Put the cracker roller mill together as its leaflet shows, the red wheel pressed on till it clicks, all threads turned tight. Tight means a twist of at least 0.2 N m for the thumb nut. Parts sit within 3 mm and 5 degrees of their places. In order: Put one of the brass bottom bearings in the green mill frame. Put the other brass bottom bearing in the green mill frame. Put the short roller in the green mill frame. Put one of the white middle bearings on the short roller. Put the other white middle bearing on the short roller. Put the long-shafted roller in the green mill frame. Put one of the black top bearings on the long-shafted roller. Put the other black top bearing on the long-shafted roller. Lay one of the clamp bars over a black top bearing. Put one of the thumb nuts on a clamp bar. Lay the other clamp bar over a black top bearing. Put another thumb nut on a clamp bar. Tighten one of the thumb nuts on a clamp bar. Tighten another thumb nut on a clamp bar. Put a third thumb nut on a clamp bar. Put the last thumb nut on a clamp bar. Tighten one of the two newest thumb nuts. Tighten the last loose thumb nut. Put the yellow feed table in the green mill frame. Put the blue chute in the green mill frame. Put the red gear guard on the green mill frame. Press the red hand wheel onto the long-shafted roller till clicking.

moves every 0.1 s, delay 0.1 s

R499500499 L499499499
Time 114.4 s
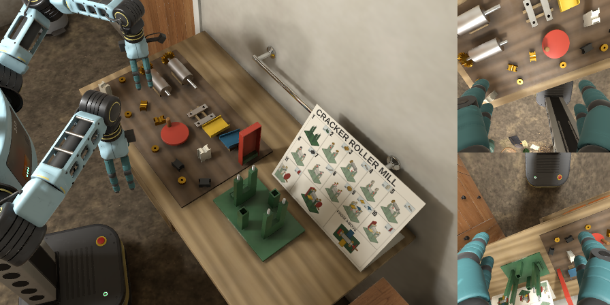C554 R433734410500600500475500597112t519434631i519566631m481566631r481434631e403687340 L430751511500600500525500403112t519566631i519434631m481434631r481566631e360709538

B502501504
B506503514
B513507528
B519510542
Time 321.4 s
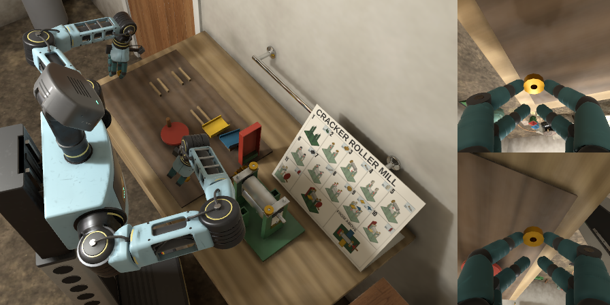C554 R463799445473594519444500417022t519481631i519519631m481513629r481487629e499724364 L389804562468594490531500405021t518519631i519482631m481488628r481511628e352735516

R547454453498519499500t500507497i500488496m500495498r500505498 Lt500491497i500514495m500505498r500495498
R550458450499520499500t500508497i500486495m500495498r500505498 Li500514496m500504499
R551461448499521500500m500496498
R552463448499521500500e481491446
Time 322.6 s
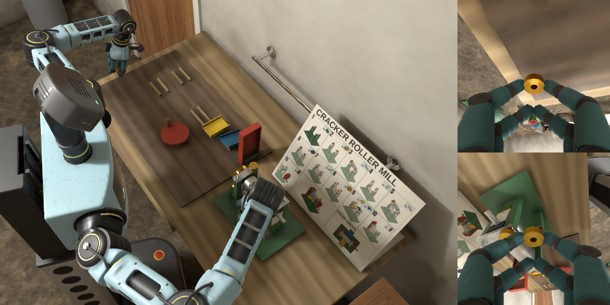C554 R520767395493594533402500479021t519482630i519519630m481507627r481493627e485719311 L389803562467594489531500405020t518519631i519482631m481493627r481507627e352735516

R511504487500505499500
R503501495
Rt500505499i500490497m500503501r500498501
Rt500502499i500494498m500506502r500494502
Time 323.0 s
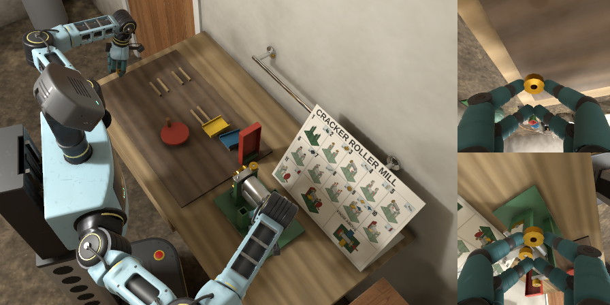C554 R527768389496594534401500488021t519482630i519519630m481507627r481493627e483721309 L389803562467594489531500405020t518519631i519482631m481493627r481507627e352735516

hold
R500499500499496498500m500504502 L503495495501498499500
R501497501498488495500t500504499 L509488488502495499500
R503495503497477491500e505493508 L517480478504489498500
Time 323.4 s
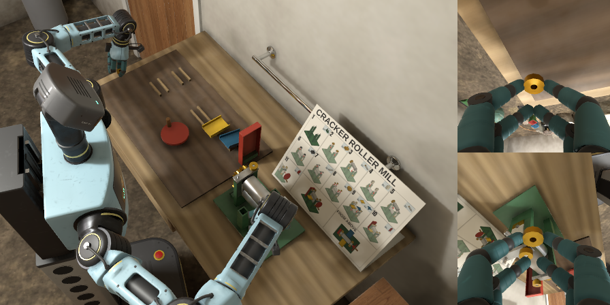C554 R527768389496594534401501487022t519480630i519519630m481512629r481488629e483720309 L389802561468594489531500405020t518519631i519482631m481493627r481507627e352735516

R505493505496465486500e504494507 L527472468505483497500e497487497
R506492507494455483500t500505499i500493498m500498499r500501500e509492514 L537470459506478497500t500490497i500516494m500503499r500497499e502484499
R507490508492449481500t500506499i500491498m500497499r500503500e510492517 L547473452506473496500
R508490509491445481500t500507498i500490497m500495498r500504499e511492519 L555478452507470495500
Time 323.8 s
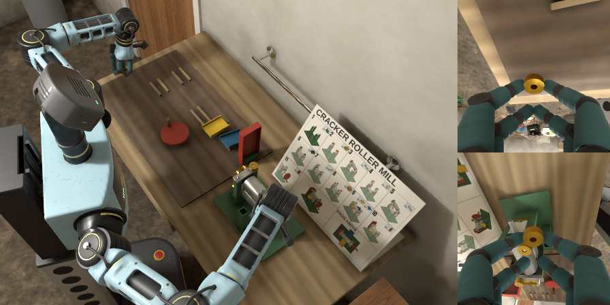C554 R528766391499596528415514450022t519481630i519519630m481513629r481487629e486718312 L399794552472596490548505412020t518519631i519482631m481493627r481507627e351732514

R508491509490443482500t500507498i500488496m500495498r500505498e510493518 L561481455506468495500
R508492509489442483500t500508497i500486495m500495498r500505498e510494519 L564483460505468495500
R508494509488442485500m500496498r500504498e509494519 L567484463504469495500
R507495509488442487500t500510497i500484494m500496498r500504498 L568484463504470495500
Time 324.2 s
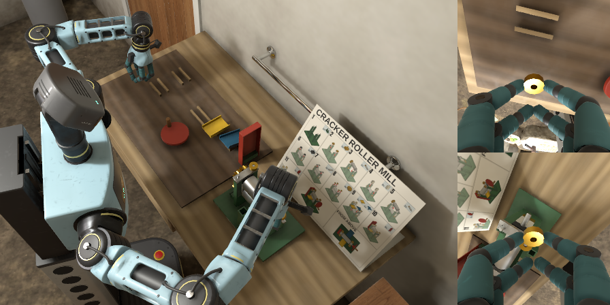C554 R532763394505598518472518406021t519482630i519519631m481508627r481492627e489716319 L421787536481598490577509437020t518519631i519482631m481493627r481507627e357733520

R507496509487442488500m500496499r500504499 L568485461503471495500
R508497509486441490500m500497499 L565485457502472495500
R508498509485441491500 L562485453502473495500
R507499509485441493500e507495521 L559486448501474495500
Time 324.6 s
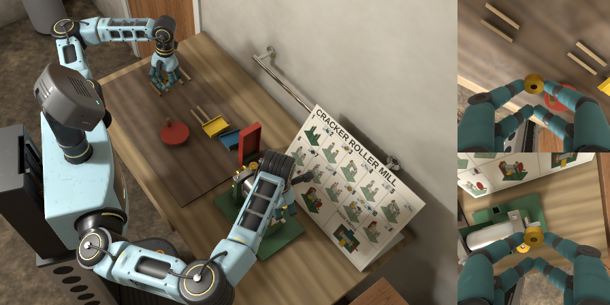C554 R535762398511599507545502411020t519482630i519519631m481506627r481493627e492714327 L446781524490599490595507469020t518519631i519482631m481493627r481507627e375734530

R507500509484442494500 L556486444501474495500
R507502509483442496500 L551486439500474495500
R508503509482442498500e504500514 L546486436499474495500e560496498
R508505509481442499500e506500523 L542486433499474495500e560494493
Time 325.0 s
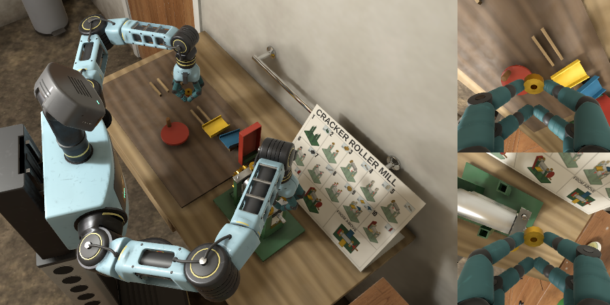C554 R538762401517599497592483466020t519482630i519519631m481507627r481493627e495713334 L467776506498600491600502502020t518519630i519482631m481493627r481507627e396735534

R508506509480442500500e505500524 L537485430498473495500e560492488
R507507508479445502500e504501524 L532485428498471495500e559492484
R506507507480449503500e504501522 L527483426497470495500
R505506506483457504500 L523483425496468494500
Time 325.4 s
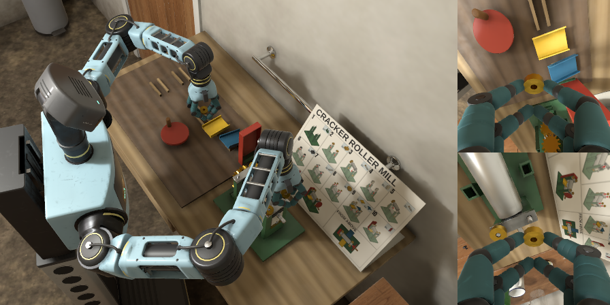C554 R542764405523597487590484540020t519482630i519519631m481507627r481493627e496713343 L482772482506599491594497535020t518519630i519482631m481493627r481507627e418732531

R503505505487466503500 L522483424495466494500
R502503503491478502500 L525484425493465494500
R500502501496489501500 L531487427492465494500
Rt500507498i500486495m500499500r500501499 L536492433492467494500
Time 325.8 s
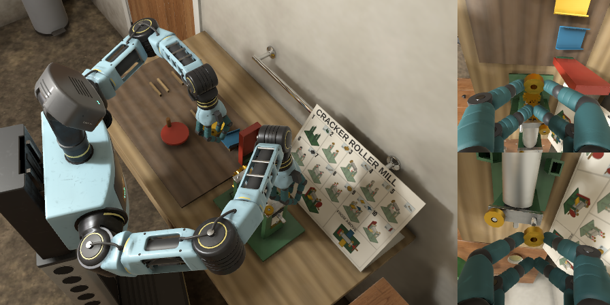C554 R543766407527594481563498577020t519482630i519519631m481507627r481493627e497713348 L492766456517598491572494570020t518519630i519482631m481493627r481507627e438728520

Rt500504499i500491497m500503501r500496501 L538499440492470495500
R499499499i501492498m500505502r500495502 L535503450493475495500
L528506462494481496500
L518505476495487496500
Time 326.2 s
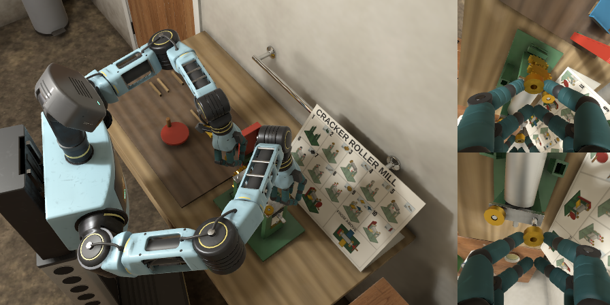C554 R544767407527594480561499579021t519481631i519519631m481509628r481491628e497713348 L506765434525596491540498592020t518519630i519482631m481493627r481507627e454725504

L509503488
hold
hold
hold
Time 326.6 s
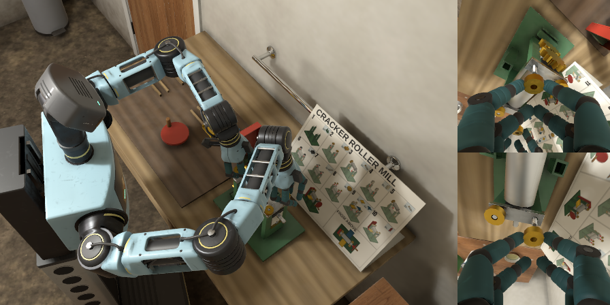C554 R544767407527594481561499579021t519481631i519519631m481511629r481489629e497713348 L512766428529595490529501596020t518519630i519482631m481493627r481507627e458725499

hold
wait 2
R498499501 L498499501
hold
hold
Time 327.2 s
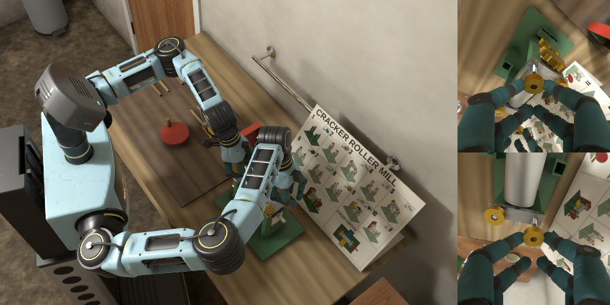C554 R544767407527594481561499579021t519481631i519519631m481511629r481489629e497713348 L512766428530595490529501596020t518519630i519482631m481493627r481507627e457725499

hold
hold
R499504500 L499506500
R499509500499500500500 L499512500500500499500
R499511500 L499513500
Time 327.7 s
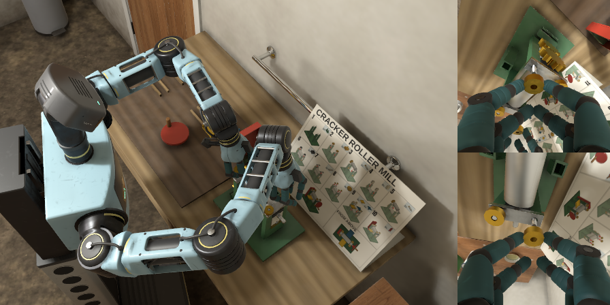C554 R543767407527594481561499579021t519481631i519519631m481511629r481489629e497714348 L511767428530595490529501596020t518519630i519482631m481493627r481507627e457726499

R499508501 L499510500
R499504501
hold
hold
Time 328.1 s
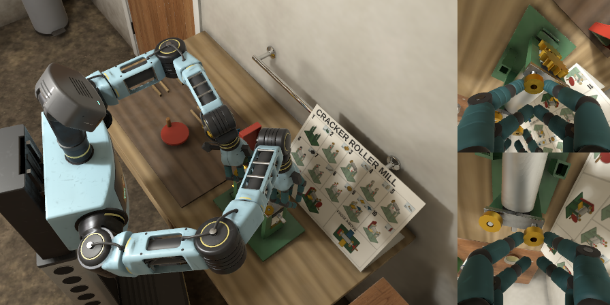C554 R544770407527594480561500579021t519481631i519519631m481511629r481489629e498715349 L512771428530595490529500596020t518519630i519482631m481493627r481507627e457727500

hold
R499503500 L498503500
R499507499 L498506500
L499506500
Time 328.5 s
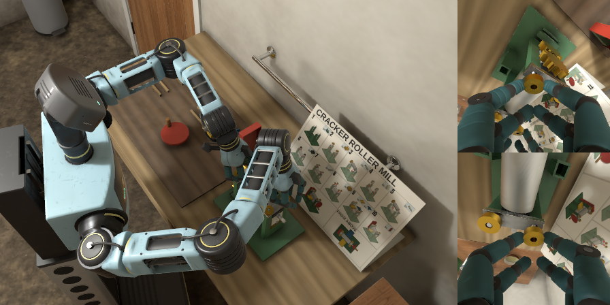C554 R544771407527594480561500579021t519481631i519519631m481511629r481489629e498715349 L511771428531595490529500596020t518518630i519482631m481493627r481507627e457728500

L499503500
Ri501491497m500499500r500501500
Rt499505499i501489496m500497499r500502499
Rt499506498i501487495m500496498r500504498
R498500499500502500500t500508497i501485494m500494497r500506497 L498500500500502500500i500518493r500497499
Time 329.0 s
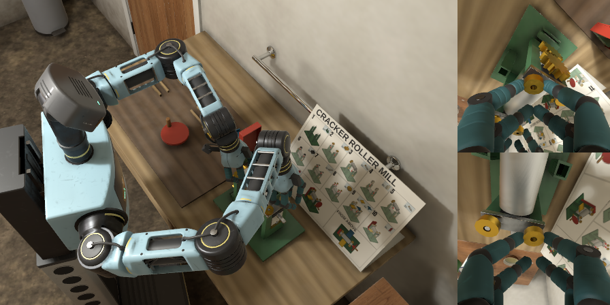C554 R544772407527594480561500579021t519482631i519519631m481510629r481490629e498716348 L512773428531595490529501596020t518518630i519482631m481493627r481507627e457728500

R497500498500513500500t500510497i501483493m500493497r500507497 L498500499500513500500m500504498r500496498e498501504
R496500498500527500500i501482493 L497500498500528500500
R495500497500544500500i501482493r500505498 L496500497500544500500i500518492
R493500497500555500500i501482493 L495500496500555500500
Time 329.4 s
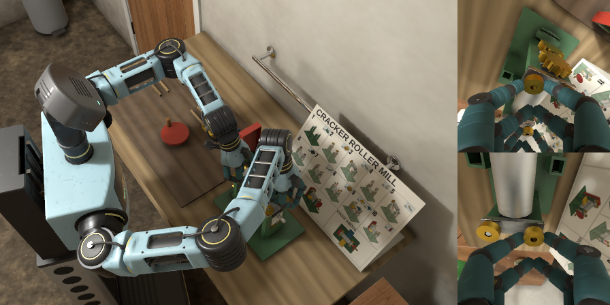C554 R543773407522594475576500565020t519482630i519519631m481506627r481493627e498716350 L511773427527595484549501587020t518518631i519482631m481493627r481506627e457729501

R492500498500562500500i501482493 L494500497500562500500
R491500500500563500500 L493500498500564500500
R491500501499564500500 L492500499499565500500
R492500503499564500500 L492500500499565500500
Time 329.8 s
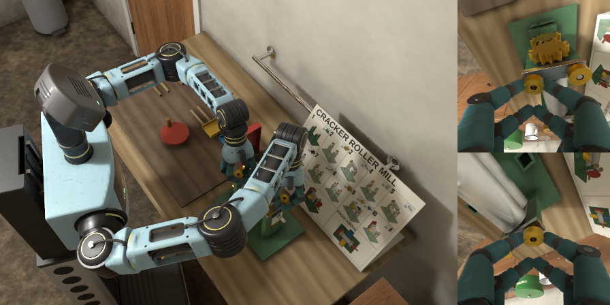C554 R540773406498595468600500493020t518482631i519518631m481506627r481494627e498718359 L509773425509595470596501530020t518518631i519482631m481493627r481506627e457733501

R493500504499564499500 L493500502499565500500
R494500505500564499500 L493500503500565499500
R495500506500564499500e502503498 L494500504500565499500
R496500507500564500500 L495500505500564500500
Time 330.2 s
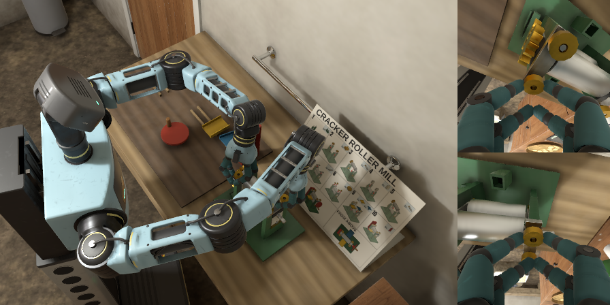C554 R537773407475594479564500423020t518482631i519518631m481506627r481494627e499722363 L506773426484595473587501451020t518518630i519482631m481493627r481506627e460735495

R498500508500564500500 L496500506500564500500e509486470
R500500508500564500500 L497500507500565500500e507474470
R501500507500564500500 L498500507500565500500e504467471
R503500507500564500500 L500499507500565500500e501466472
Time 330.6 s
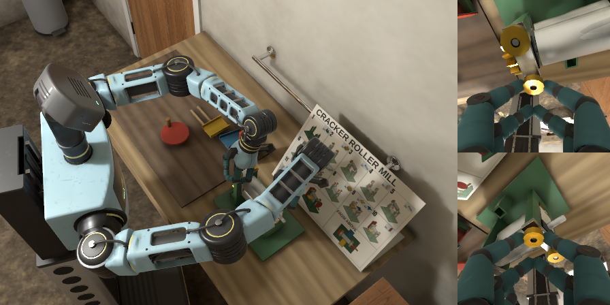C554 R536773411467594503489499401020t518482631i519518631m481506627r481494627e499722357 L504773428469595493525501403020t518518630i519482631m481493627r481506627e464731485

R504500506501564500500 L502500507500564500500e499471475
R505500505501564499500 L503500506500565499500e498476480
R506500503501564499500 L504500506500565500500e497483487
R507499502501564500500 L505499505500565500500e497488494
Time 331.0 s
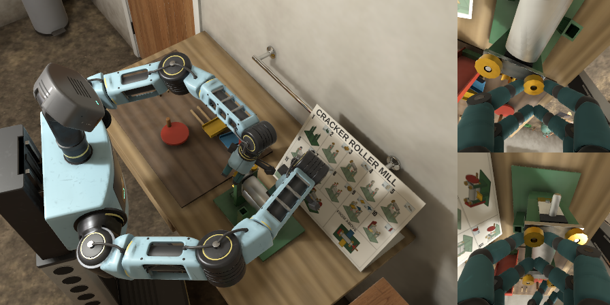C554 R538773414480595525421499439020t518482631i519519631m481506627r481494627e499720344 L504773432473595517448500415020t518518630i519482631m481493627r481506627e464720476

R508499501501564500500 L506499503500565500500e498492499
R508500499500564500500 L506500502500565500500e497493506
R507500497500564499500 L506500500500565500500
R506500496500564499500 L506500499500565500500
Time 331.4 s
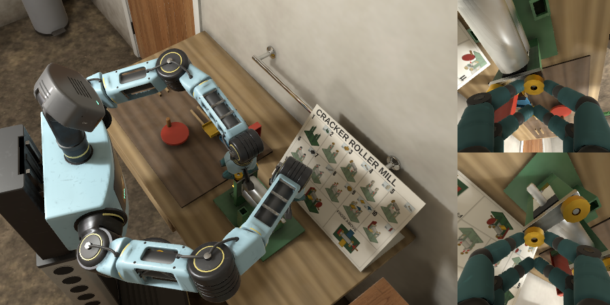C554 R541773414504595532401499515020t518483631i519519631m481506627r481494627e495715335 L507773433493595531402500479020t518518631i519482631m481493627r481506627e464716476

R505500495500563499500 L506500497500565500500
R504499494500562499500 L505499497500563500500
R503499494500555499500e494477521 L504499496500555500500
R502500494500544499500e496482521 L502499496500545500500
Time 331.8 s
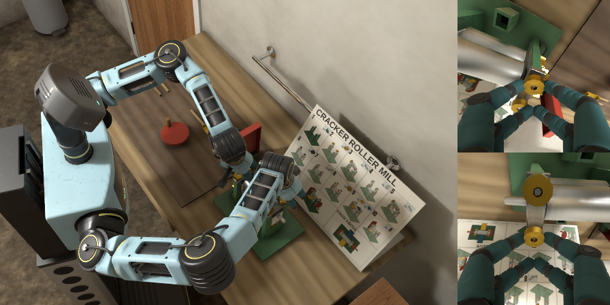C554 R544773413526595519441500581020t518483631i519519631m481506627r481494627e492706336 L510773433517595527416500555020t518518631i519482631m481493627r481506627e462715483

R500499496500527500500 L501500497500528500500
R500499497500513500500
L499500499500504500500
hold
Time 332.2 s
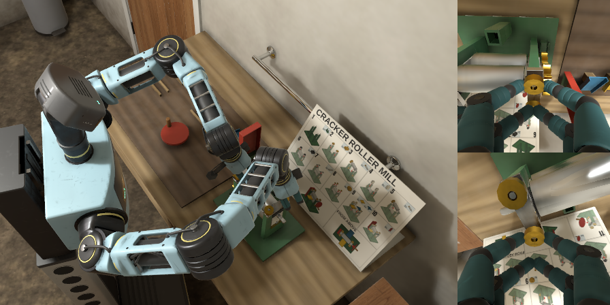C554 R544773411531594510470500595020t518483631i519519631m481506627r481494627e490701341 L511773432525595520438500579020t518518631i519482631m481493627r481506627e460715487

R499500499
Rt500507498i500486496m500497499r500503499 Lt500493498i499514495m500503499r500497499
Rt500502500i500495499m500499500r500501500 Lt500498500i500505499m500501500r500499500
Rt500499500i500501500m500501500r500499500 Lt500501500i500499500m500499500r500501500
Rt500497500i500503500m500503500r500497500 Lt500503500i500497500m500497500r500503500
Rt500495500i500504500m500505500r500495500 Lt500505500i500495500m500495500r500505500
Rt500493500i500506499m500513502r500487502 Lt500507500i500493500m500488502r500513502
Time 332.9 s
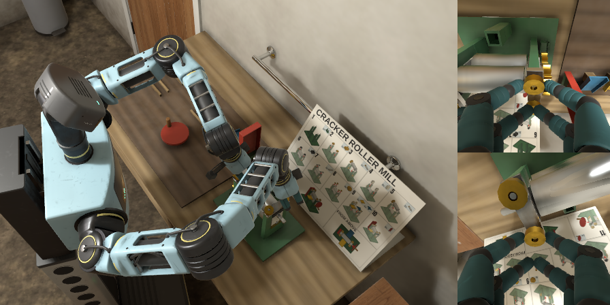C554 R544773411531594510470500596024t519481631i519522631m481508627r481492628e490701341 L511773432525595520439500579024t518520631i519480631m481492627r481508627e460715488

Rt500495500i500506500m500513503r500487503 Lt500503500i500496500m500487503r500513503
Ri500501500m500511503r500489503 Lm500489503r500512503
Rm500507502r500493502 Lm500493502
Lm500496501
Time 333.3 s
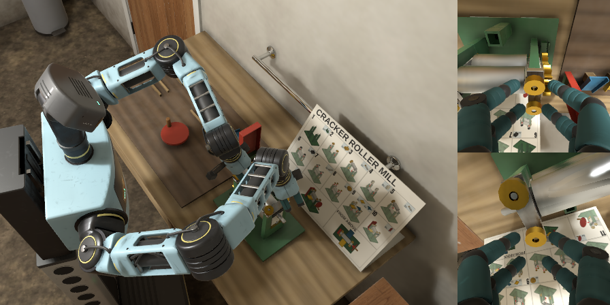C554 R544773411531594510470500595036t519475631i519527631m481520630r481480630e490701341 L511773432525595520439500579034t518525631i519475631m481480630r481520630e460715488

R499499501500498500500m500503500r500497500 L498499500499498500500r500503501
R498499501500490500500m500502500r500498500 L498499501500491500500m500498500
R498498503500479500500 L497499502500480499500
R496498504500461500500 L496498502501464499500
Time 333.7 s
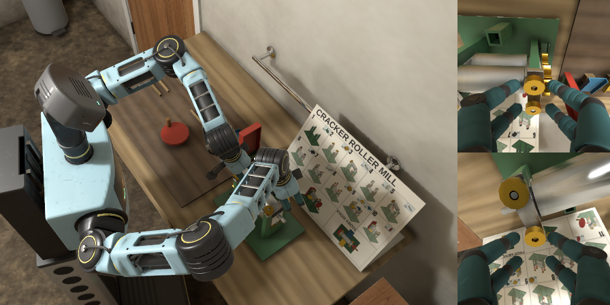C554 R544773411531594511466500594034t519475631i519526631m481525631r481475631e491701341 L511773432524595520436500577034t518525631i519475631m481476631r481525631e460715487

R495498505500445499500 L494498502501449500500
R494498504501435499500 L493498502501440500500
R493498503501432499500 L493499502501437500500
R492498503501432499500 L492499501501437500500e504501477
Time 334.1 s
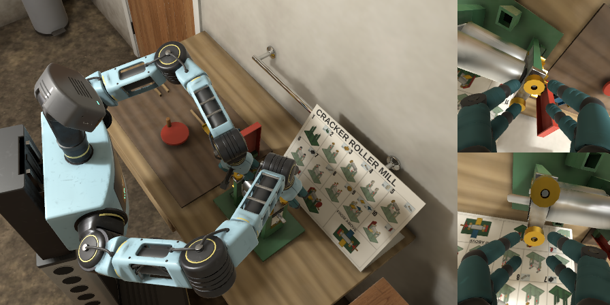C554 R543772413519594527419500559034t519475631i519525631m481525631r481475631e493708334 L509772433510595531405500531034t518525631i519475631m481475631r481525631e462715480

R491498502501432499500 L492499500501437500500e502496479
R491499501501431500500 L492498499501437500500e501498485
R491499499500431500500 L493498498501437500500e502503491
R492500498500431500500 L494499497501437500500e502507499
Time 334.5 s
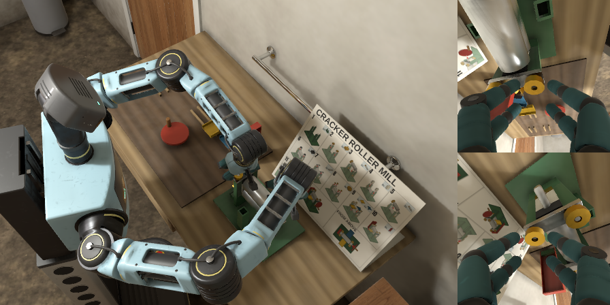C554 R540772413492594533403500477034t519475631i519525631m481525631r481475631e496717335 L506772433484594529412499453034t518525631i519475631m481475631r481525631e463714473

R493500497500431500500 L495500496500437500500e501506507
R494499496500431500500 L495500495500436500500e500504513
R495499495500431500500 L496500494500436500500e498501519
R496499494500431500500 L498499494500436500500
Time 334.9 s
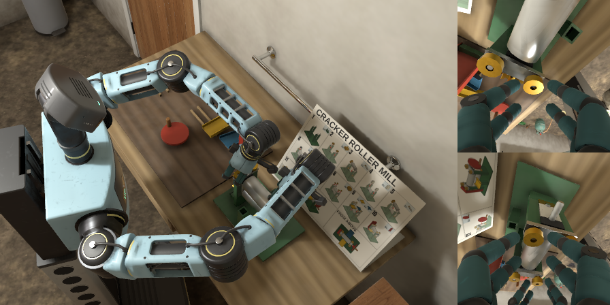C554 R537772412470594516454500411034t519475631i519525631m481525631r481475631e499721349 L504772430467594509472500404034t518525631i519475631m481475631r481525631e464716475

R497499493500432499500 L500499495500437500500
R499500493499432499500 L501499495500437500500
R501500494499431499500 L502499495500436500500
R503499494499431499500 L503499495500436500500
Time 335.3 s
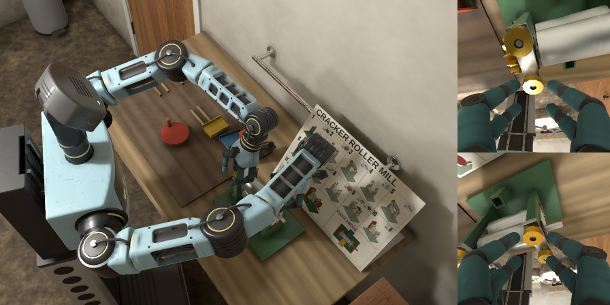C554 R537772409468594488537501407034t519475631i519525631m481525631r481475631e499722362 L505772427471594484549500413034t518525631i519475631m481475631r481525631e461715485

R504499495499431499500 L504499496499436500500
R505499496500431499500e498488494 L504498497499437500500
R506499497500431500500 L505499499499437500500
R506499499500432500500 L505499500500437500500
